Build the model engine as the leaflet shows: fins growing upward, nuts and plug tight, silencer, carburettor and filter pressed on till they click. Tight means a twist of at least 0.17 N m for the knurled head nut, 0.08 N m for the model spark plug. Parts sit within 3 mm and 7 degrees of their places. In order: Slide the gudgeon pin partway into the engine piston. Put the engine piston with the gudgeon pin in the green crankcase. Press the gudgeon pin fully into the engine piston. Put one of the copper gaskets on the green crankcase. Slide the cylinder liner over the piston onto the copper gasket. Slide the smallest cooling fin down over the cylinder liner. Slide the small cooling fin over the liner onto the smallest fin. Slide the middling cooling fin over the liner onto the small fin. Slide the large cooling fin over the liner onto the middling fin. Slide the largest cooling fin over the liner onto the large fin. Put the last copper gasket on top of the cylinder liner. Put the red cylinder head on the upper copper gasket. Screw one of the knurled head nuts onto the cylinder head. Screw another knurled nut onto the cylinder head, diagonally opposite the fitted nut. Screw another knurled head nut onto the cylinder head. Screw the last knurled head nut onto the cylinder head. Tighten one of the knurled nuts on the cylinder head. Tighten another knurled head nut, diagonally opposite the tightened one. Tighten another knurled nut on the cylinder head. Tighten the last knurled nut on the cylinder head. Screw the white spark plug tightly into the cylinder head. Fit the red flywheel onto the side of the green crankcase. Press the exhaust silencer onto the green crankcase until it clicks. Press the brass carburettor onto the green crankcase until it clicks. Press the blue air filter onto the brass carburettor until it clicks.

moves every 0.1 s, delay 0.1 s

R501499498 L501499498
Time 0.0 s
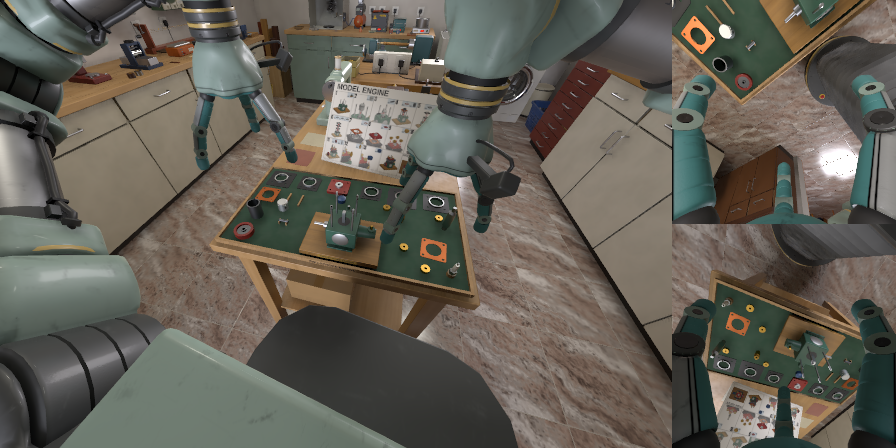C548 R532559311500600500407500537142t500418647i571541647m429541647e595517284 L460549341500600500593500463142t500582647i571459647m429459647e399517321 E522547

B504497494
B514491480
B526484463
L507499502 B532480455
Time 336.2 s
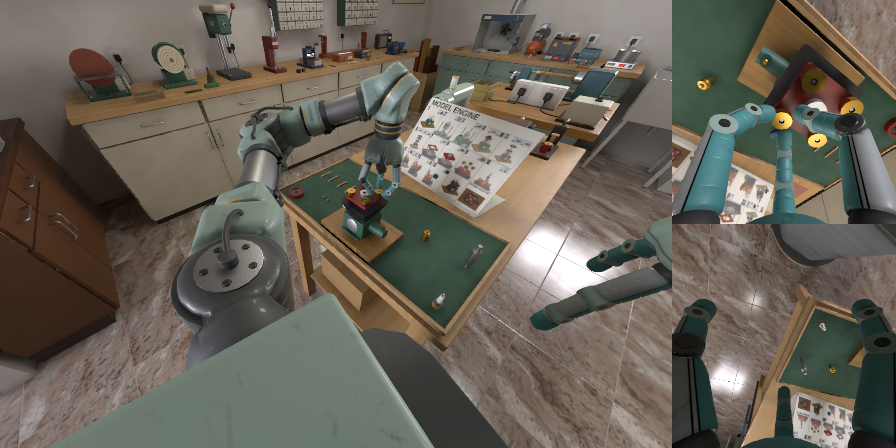C545 R575560274500600500448500586142t500418647i571541647m429541647e609518215 L527589374500600500404500472023t500520647i516491647m483490647e461552367 E559545

hold
Lt500494497i490505496m510505495
Lt500488494i482510491m518510490
Lt500483490i476513485m524514485
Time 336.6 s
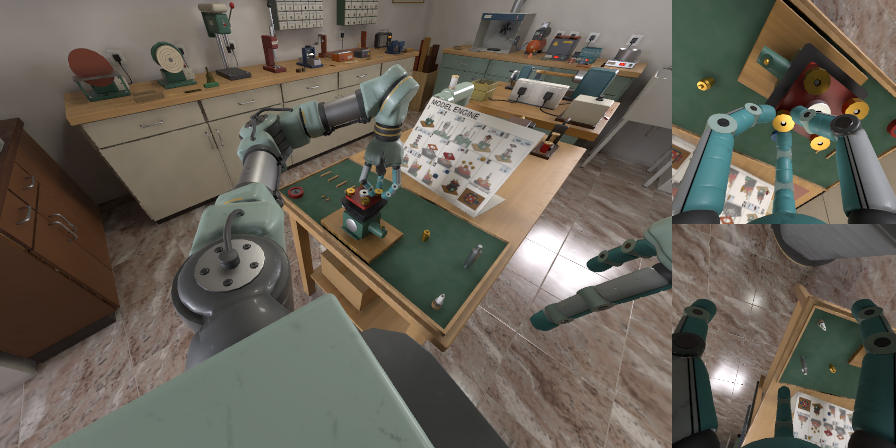C545 R575560273500600500448500586142t500418647i571541647m429541647e609518214 L527591373500600500404500472019t500516646i516491646m484491646e460552366 E559545

Lt500483491i477513486m523513486
L500498499501512500500i477512486
L501498499501534500500
L501498499501555500500
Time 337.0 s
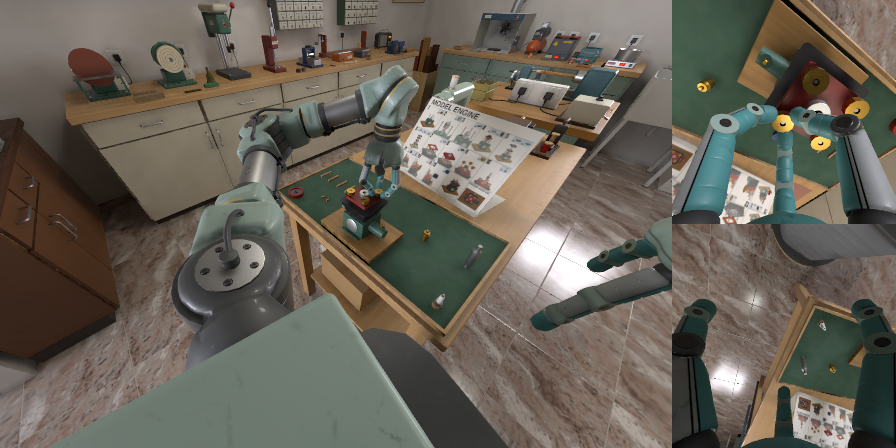C545 R575560273500600500448500586142t500418647i571541647m429541647e609518214 L527591373500600500402500478017t500516646i515492646m484492646e460552366 E559545

L500498499500566500500t500489495i484509492m517507492
L500498500500570500500t500487494i483511491m519508490
L500498500500571500500t500485492i482513488m521509488
L501499500501571500500t500483491i479514486m524511486
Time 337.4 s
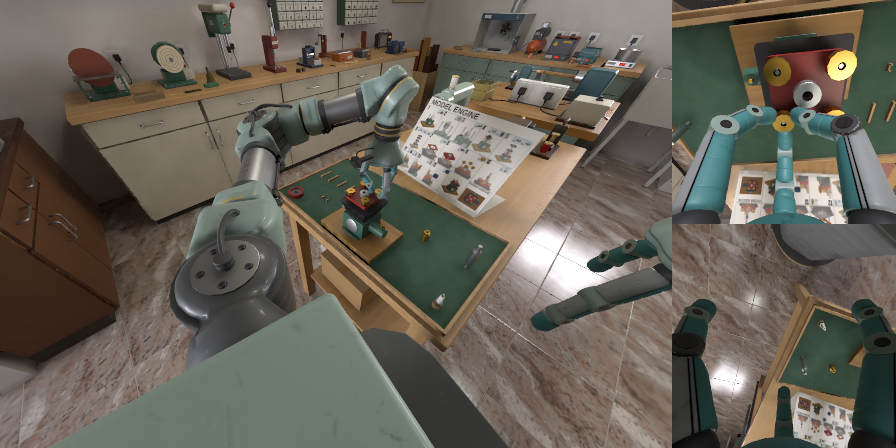C545 R575560273500600500448500586142t500418647i571541647m429541647e609518214 L527591373500600500419500558017t500516646i514491646m484492646e459550366 E559545

L501499499501571500500i479514486m523511486
L501498499501571500500
L501498499501571500500
L501498499500571500500
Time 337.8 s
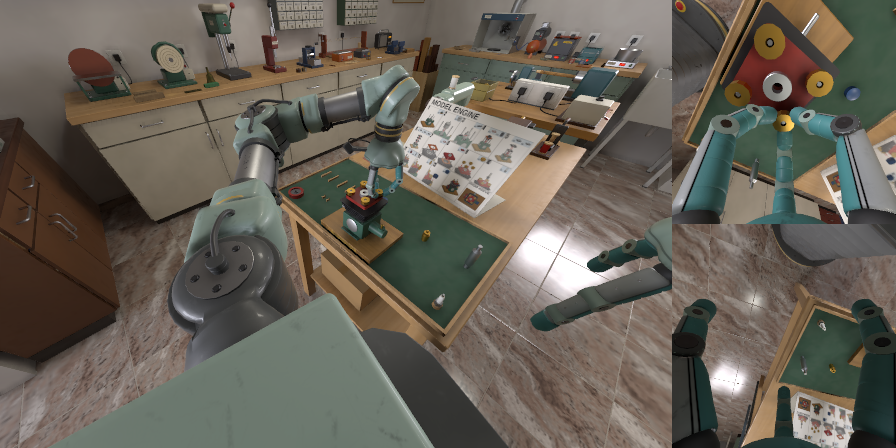C545 R575560273500600500448500586142t500418647i571541647m429541647e609518214 L527591374500600500487500599017t500516646i514491646m485492646e459547366 E559545

L500498498500571500500
L500498498500571500500
L500498498501571499500
L500498498501571499500
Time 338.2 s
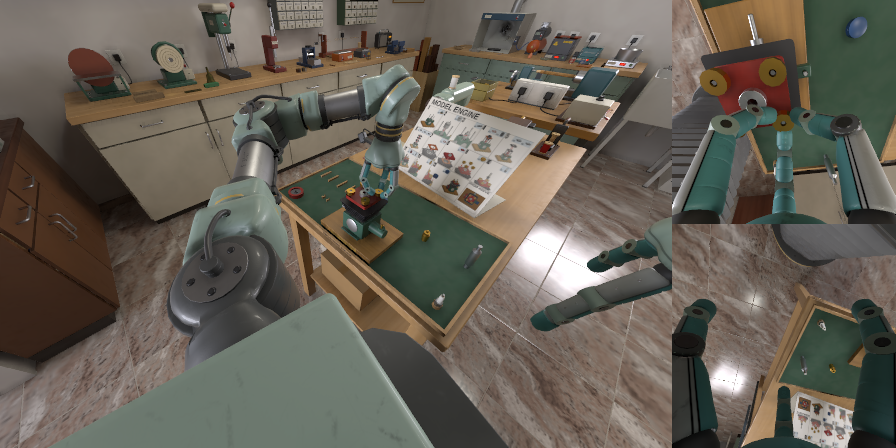C545 R575560273500600500448500586142t500418647i571541647m429541647e609518214 L527591373500600500556500583017t500516646i514491646m485492646e459546366 E559545

L500498498501571500500
L500498498500571500500i480515486m523510486
L500498498500571500500
L500498498500571500500
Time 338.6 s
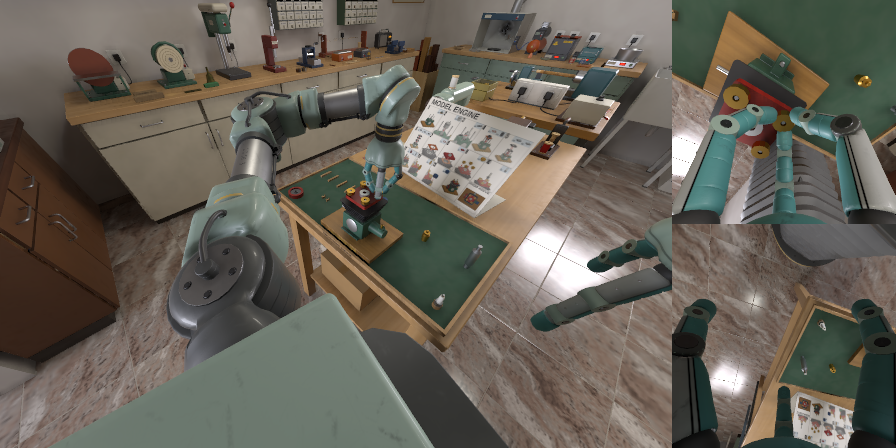C545 R575560273500600500448500586142t500418647i571541647m429541647e609518214 L527591373500600500599500516017t500516646i515492646m485492646e458544366 E559545

L500498498501571500500
L500498498501571500500
L499498498501571500500
L499498498500571500500e500491499
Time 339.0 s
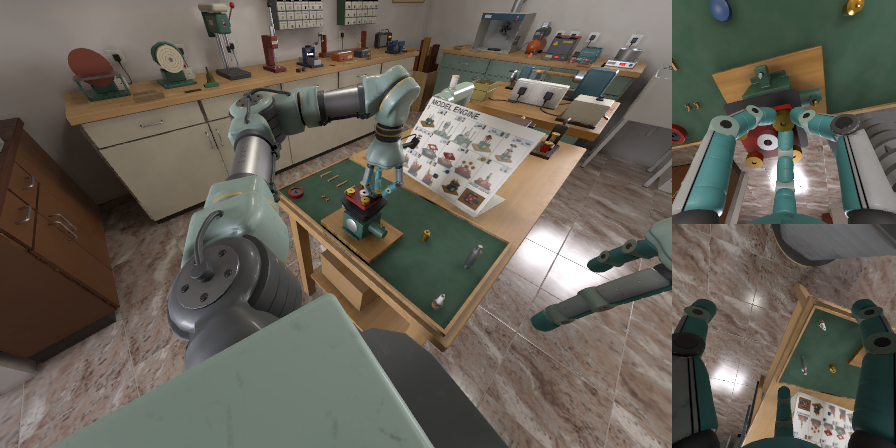C545 R575560273500600500448500586142t500418647i571541647m429541647e609518214 L528591373500600500572500431017t500516646i512488646m483495646e458542365 E559545

L499498498500572500500i484520487m526505486
L499497499500572500500i486524487m525500488
L500498500501572500500i488528486m525496489
L501497500501559500500t500492496i494516495m512498496
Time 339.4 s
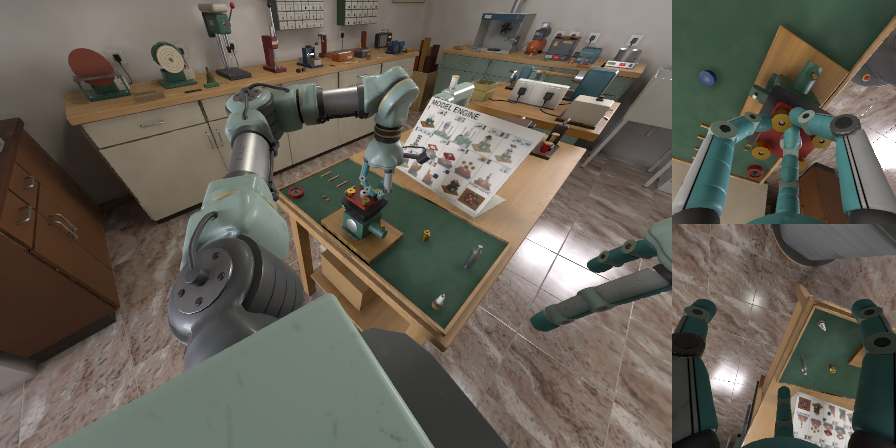C545 R575560273500600500448500586142t500418647i571541647m429541647e609518214 L527591373500600500509500400016t500515645i509483645m486503643e458540365 E559545

L502497500501537500500t500501500i500501500m498497501
L502497499500517500500t500502500i503500500m496496501
Lt500503500i505501501m495495502
Lt500503500i506500501m495494502
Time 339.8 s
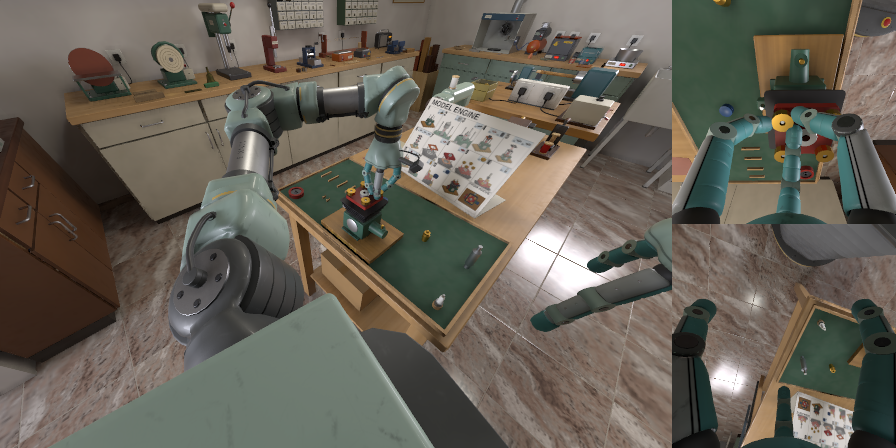C545 R575561273500600500448500586142t500418647i571541647m429541647e609518214 L527591373500600500466500406021t500518646i510482645m482503644e457539365 E559545

Lt500503500i504499500m496494501
Li503499500m497494501
L500499499m498494501
Lt500501500i503502500m499495501
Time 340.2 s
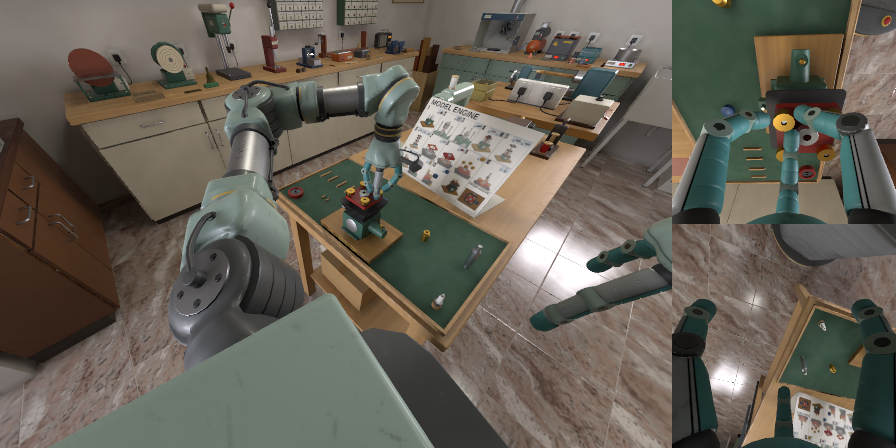C545 R575560273500600500448500586142t500418647i571541647m429541647e609518214 L527591373500600500466500406027t500521646i513482646m479498645e457539365 E559545

Lt500501500i504504500m500495501
L499496498t500502500i505505501m501495501
L499493498t500502501m501495501
L499492499i503502501
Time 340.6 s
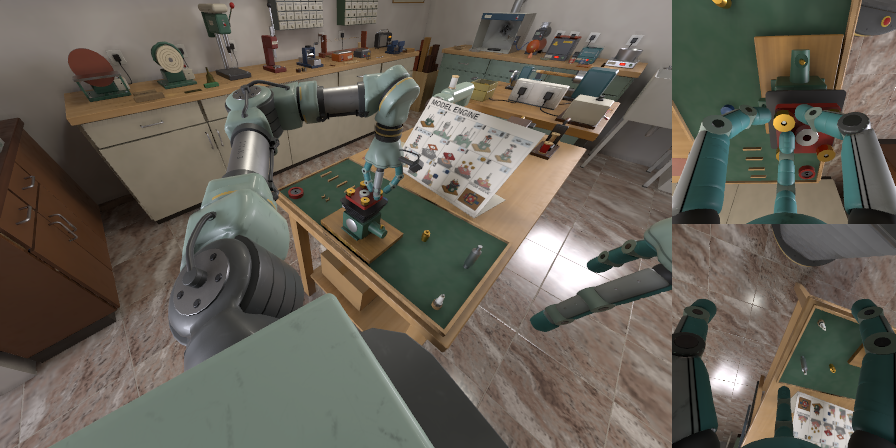C545 R575560273500600500448500586142t500418647i571541647m429541647e609518214 L527590373500600500466500406029t500523646i519487646m480491646e457539365 E559545

hold
Li501501500
L500498498
hold
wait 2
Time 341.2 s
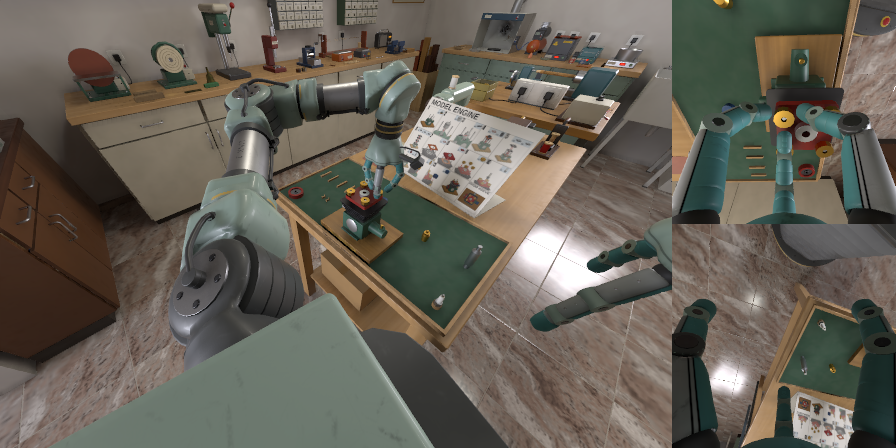C545 R575560273500600500448500586142t500418647i571541647m429541647e609518214 L527589373500600500466500406030t500524647i520488647m480489646e458538365 E559545

L499493499
L498489499500498500500
L497488499500490500500
L495490498500480500500
L493493499500468500500m499499500
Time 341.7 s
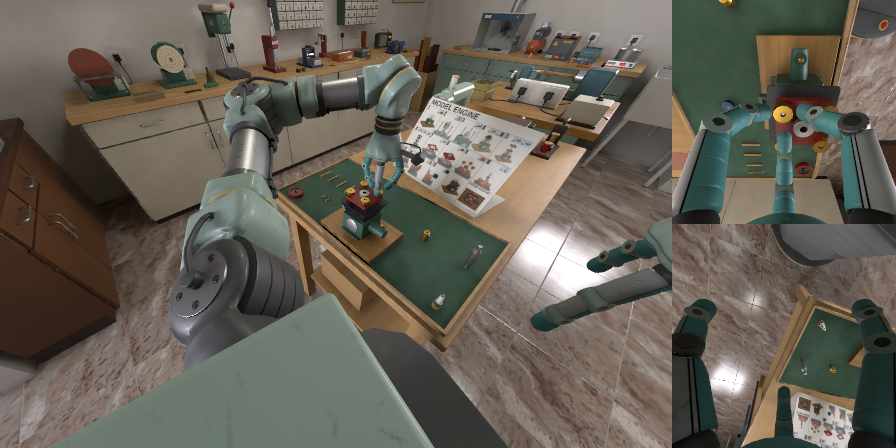C545 R575560273500600500448500586142t500418647i571541647m429541647e609518214 L527587373500600500472500404030t500524647i520488647m480489646e457538365 E559545

L490494499500460500500
L489495500500455500500
L488495499500453500500
L488494499500453500500
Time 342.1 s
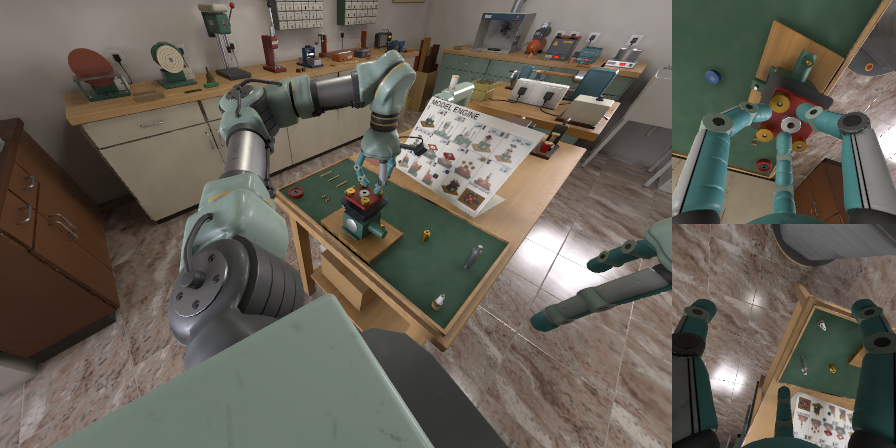C545 R575560273500600500448500586142t500418647i571541647m429541647e609518214 L523585373500600500523500403031t500524647i520488647m479488646e454539364 E559545

L488495499500453500500
L489495499500453500500
L489497499500452500500
L489497499500452500500
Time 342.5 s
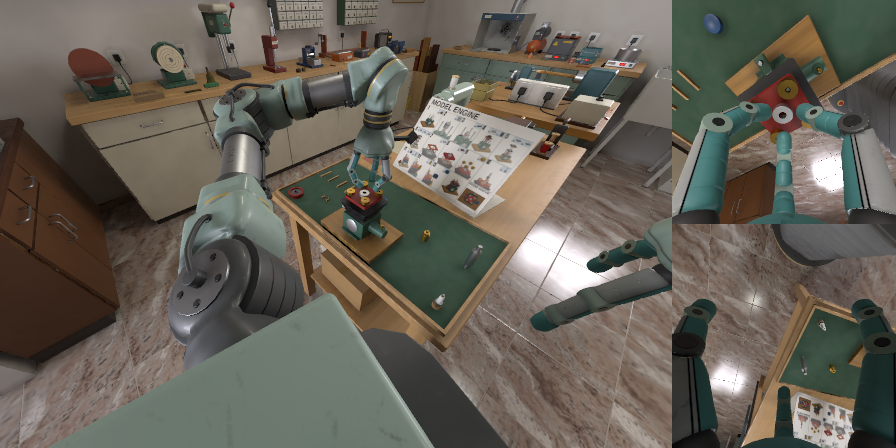C545 R575560273500600500448500586142t500418647i571541647m429541647e609518214 L520584374501600500566500425031t500524647i520488647m479488646e452540364 E559545

L488498499500452500500
L488499500500452500500
L488500499500453500500
L489500500500453500500
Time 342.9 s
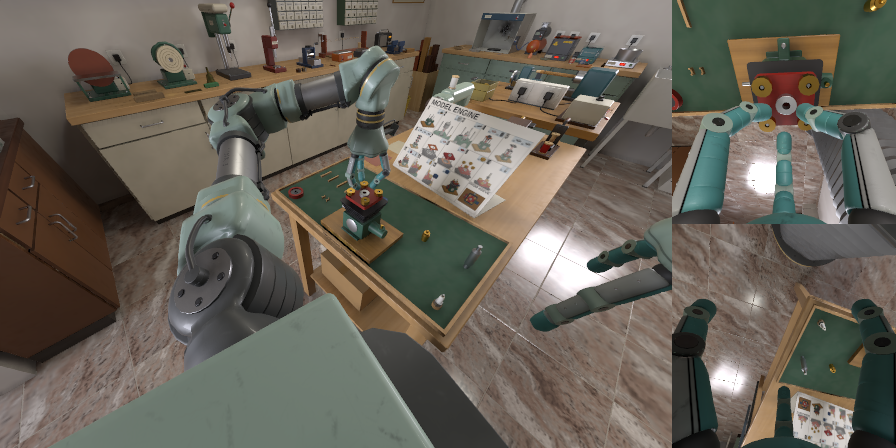C545 R575560273500600500448500586142t500418647i571541647m429541647e609518214 L516584374501600500597499478031t500524647i520488647m479488646e448543363 E559545

L488501499500453500500
L488502499500452500500
L488502499500452500500
L489502500500453500500
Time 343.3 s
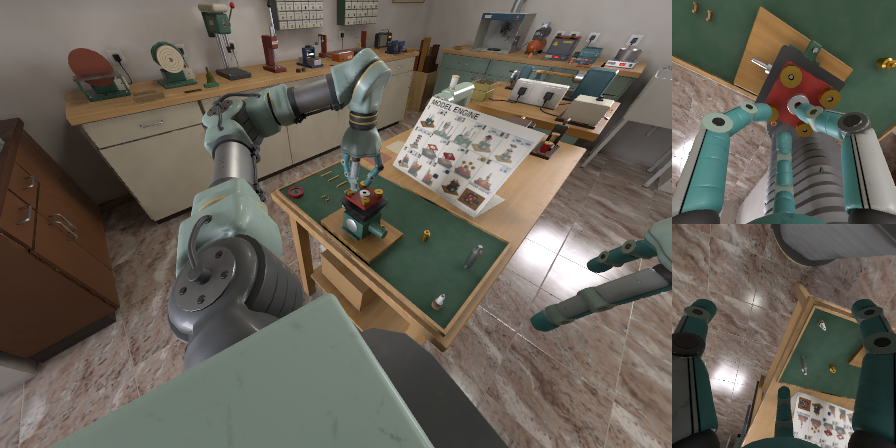C545 R575560273500600500448500586142t500418647i571541647m429541647e609518214 L513585374501600500597499525031t500524647i520488647m479488646e446545363 E559545

L489502500500455500500
L491501499500461500500
L493501499500470500500
L496499499500482500500
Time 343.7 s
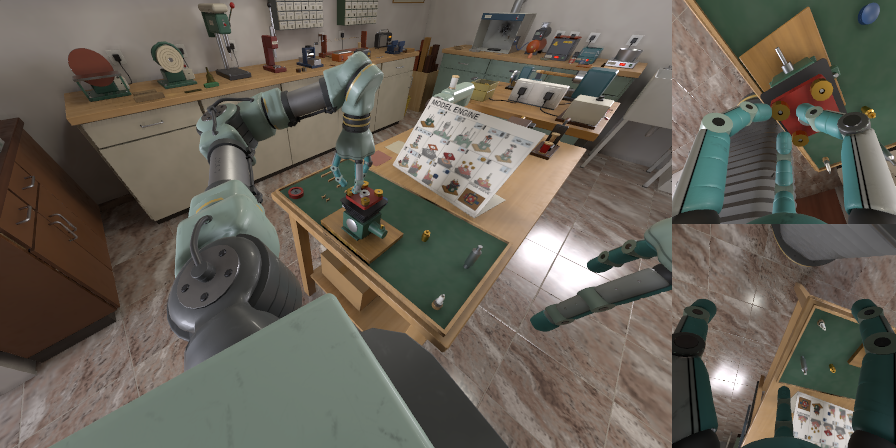C545 R575560273500600500448500586142t500418647i571541647m429541647e609518214 L509586374501600500570499572031t500524647i520488647m479488646e442547362 E559545

L498499499
hold
L499498498500499500500
hold
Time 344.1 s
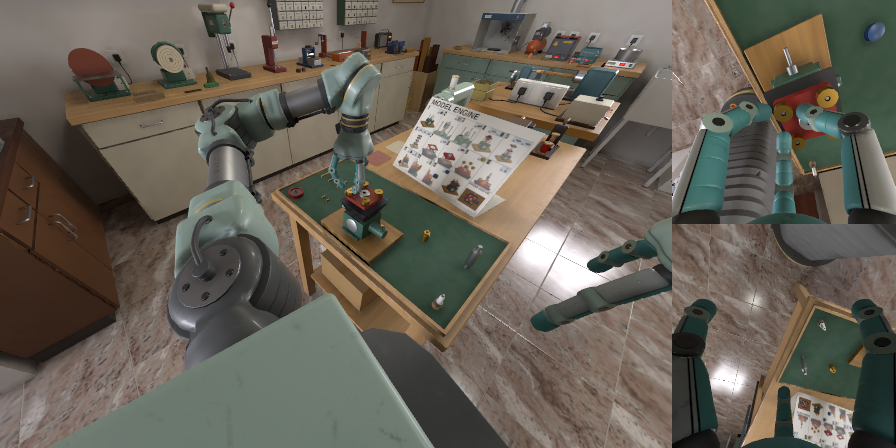C545 R575560273500600500448500586142t500418647i571541647m429541647e609518214 L508586374500600500564499576031t500524647i520488647m479488646e442547362 E559545

hold
hold
L500503499
L500508499
L500512499
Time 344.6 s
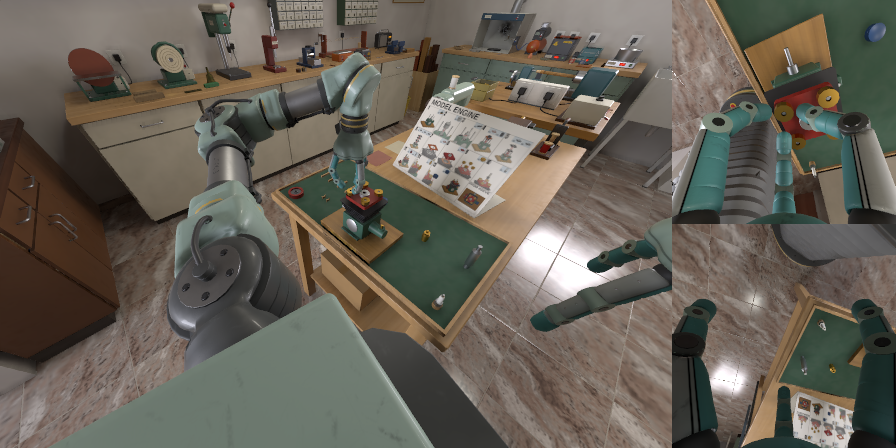C545 R575560273500600500448500586142t500418647i571541647m429541647e609518214 L508587374500600500564500577031t500524647i520488647m479488646e442547362 E559545

L500512499
L500508499
hold
L499500499
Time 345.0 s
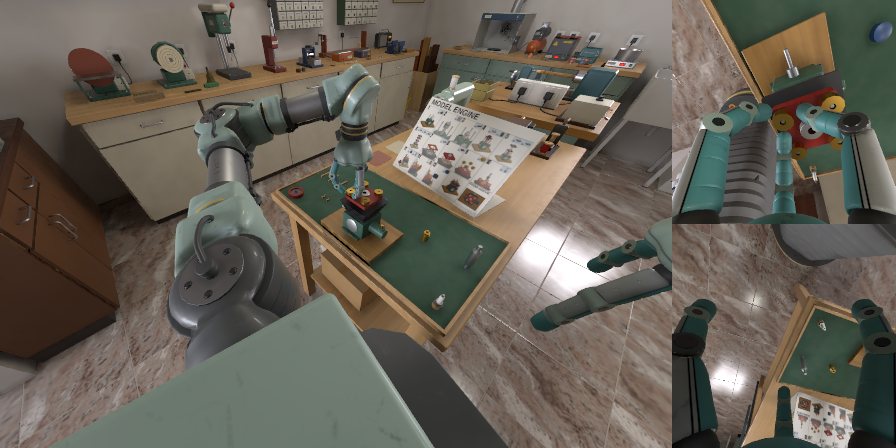C545 R575560273500600500448500586142t500418647i571541647m429541647e609518214 L509591375500600500564500577031t500524647i520488647m479488646e441548361 E559545

Lt500495500i497502500m503501500
Lt500494500i496503500m504502500
Lt500494500i496503500
Lt500494500i496503500m504502500
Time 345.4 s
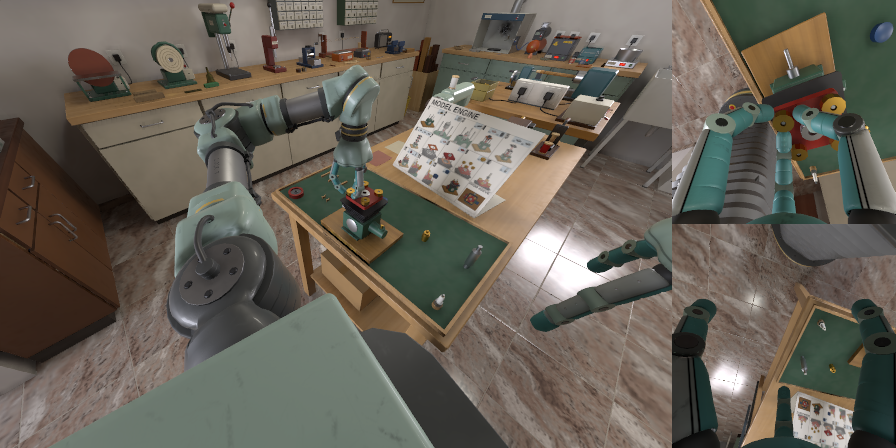C545 R575560273500600500448500586142t500418647i571541647m429541647e609518214 L508591375500600500564500577024t500519647i517490647m482489646e441548361 E559545

Lt500494500i496502500m504502500
Lt500496498i496502498m503502498
Lt500490494i488507493m512507493
Lt500484490i480512487m520512488
L500498498500504500500t500482490i478513486m522513487
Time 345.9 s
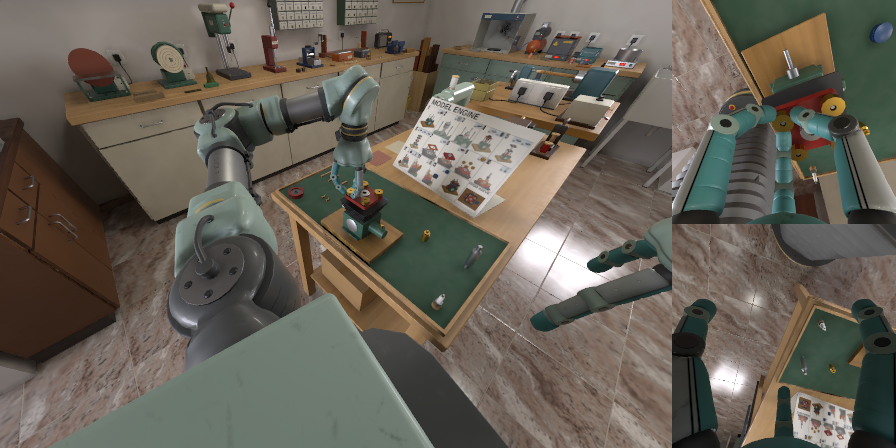C545 R575560273500600500448500586142t500418647i571541647m429541647e609518214 L508591375500600500564500577018t500516647i515491646m484490646e441548361 E559545

L500498498500522500500
L500497498500544500500m521512487
L500497498500560500500
L500497498500567500500m522510487
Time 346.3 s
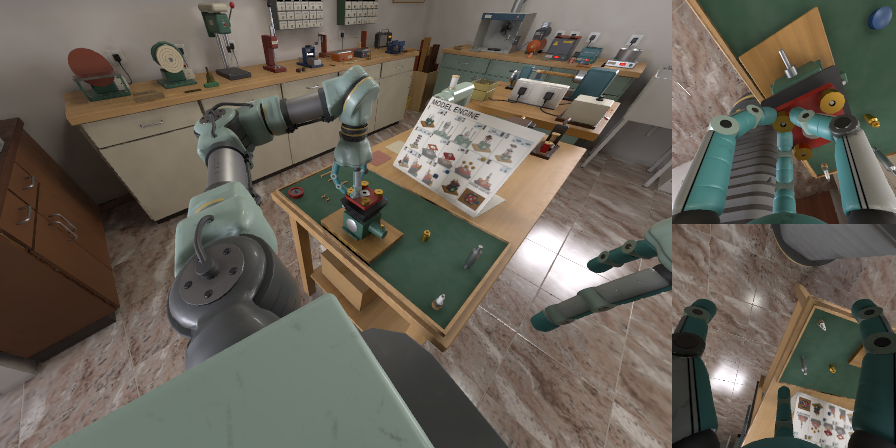C545 R575560273500600500448500586142t500418647i571541647m429541647e609518214 L508591375500600500578500563017t500515646i514490646m484492646e441548361 E559545

Re500501501 L500498497500568500500i481515487m523509487e501495500
L499498497500569500500
L499497497500569500500i483517487m524507487
L498497497500569500500
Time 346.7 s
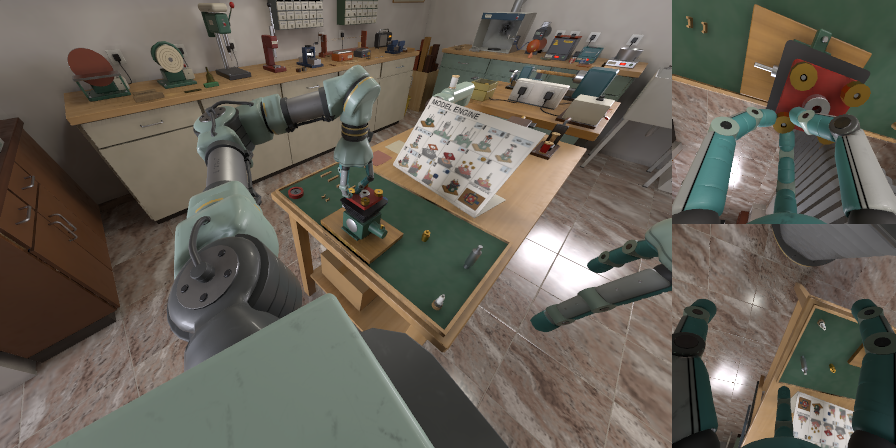C545 R575560273500600500448500586142t500418647i571541647m429541647e609518213 L509591374500600500600500490017t500515646i512490646m483493646e441547361 E559545

L498497498500569500500
L498498498500569500500i482516487m524507487
L498498498500569499500m526504487
L498498499500569499500i483518487m526500488
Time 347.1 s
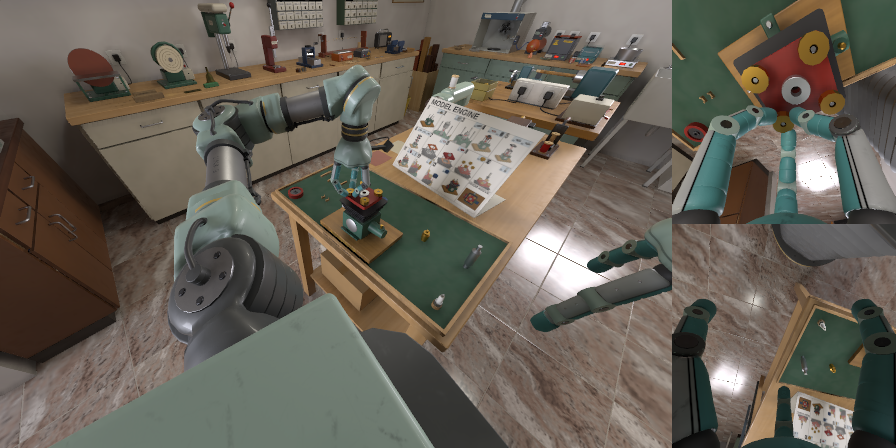C545 R575560273500600500448500586142t500418647i571541647m429541647e609518214 L508591374500600499563500422017t500515646i513490646m482497645e441547361 E559545

L498498499500569500500i485522487m527497488
L499498500501566500500t500487493i486517489m519501491
L500498500501548500500t500495498i496506498m505499499
Lt500501500i502502500m496496502
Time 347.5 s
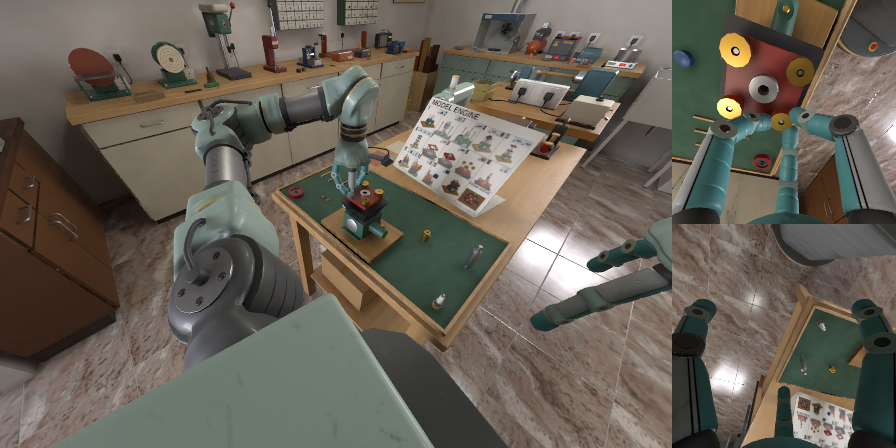C545 R575560273500600500448500585142t500418647i571541647m429541647e609518214 L508591374500600499481499402016t500515646i508482645m487503643e441547361 E559545

Lt500503500i504502500m495494502
Lt500503500i505501500m495494501
Lt500503499i506500500m496496500
Lt500505500i507503501m497493501
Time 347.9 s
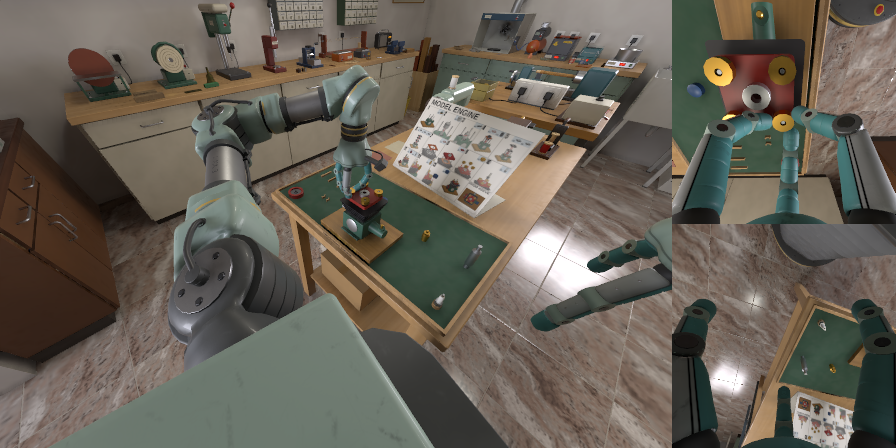C545 R575560273500600500448500586142t500418647i571541647m429541647e609518214 L508591374500600500467500405022t500519646i511483645m481498645e441547361 E559545

Li506504501m499493501
L500497498i504504501m501494501
L500495498i503502501
L500492498i504503501m500498501
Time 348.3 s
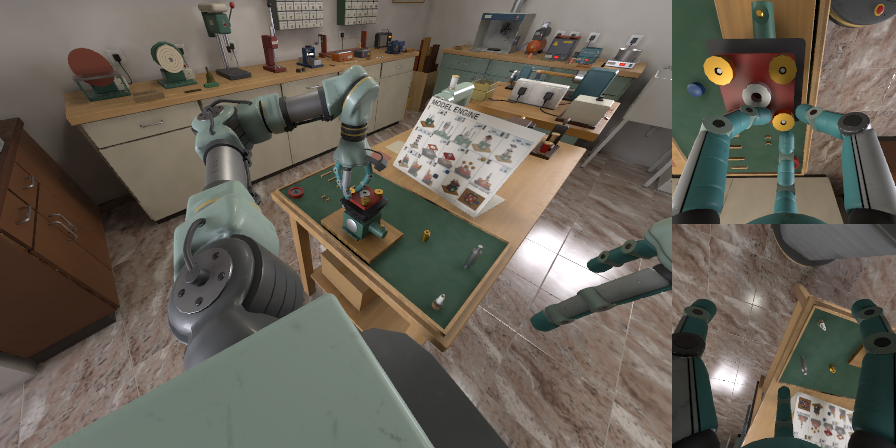C545 R575560273500600500448500586142t500418647i571541647m429541647e609518214 L508591374500600500468500405029t500523646i517486646m479491646e441547361 E559545

L500492499i505503501
hold
Li501500500
hold
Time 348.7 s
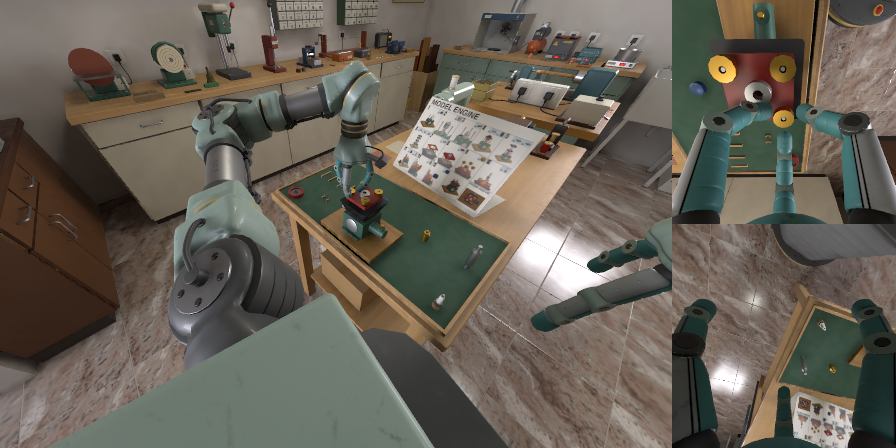C545 R575560273500600500448500586142t500418647i571541647m429541647e609518214 L508589374500600500468500405031t500523646i521489647m479489647e441546361 E559545

Li499499500
hold
L500496498
L500491497500499500500
L501488496500493500500
L502488495500482500500
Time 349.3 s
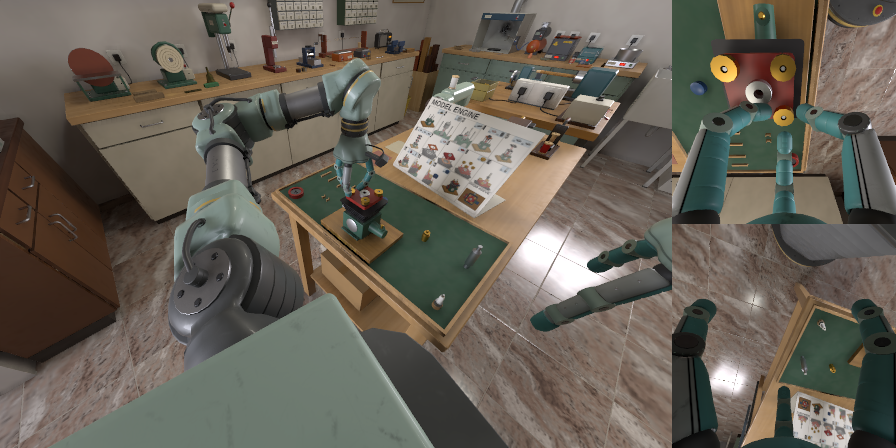C545 R575560273500600500448500586142t500418647i571541647m429541647e609518214 L508588374500600500468500405031t500523646i521488647m479489647e441546361 E559545

L504491494500470500500
L506492493500459500500
L507493491500453500500e508495502
L507493490500450500500e507494502
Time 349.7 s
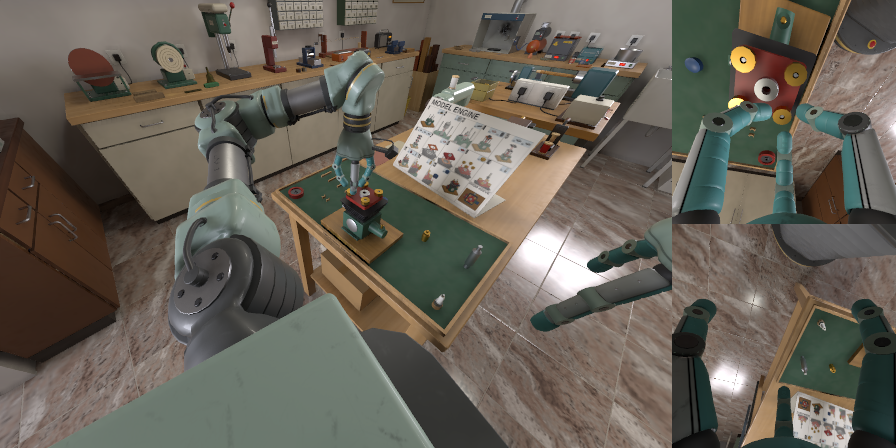C545 R575560273500600500448500586142t500418647i571541647m429541647e609518214 L510585373500600500503500400031t500523646i521488647m479489647e443545362 E559545

L507494490500449500500
L507496490500448500500
L507498490500448500500
L507499490500448500500
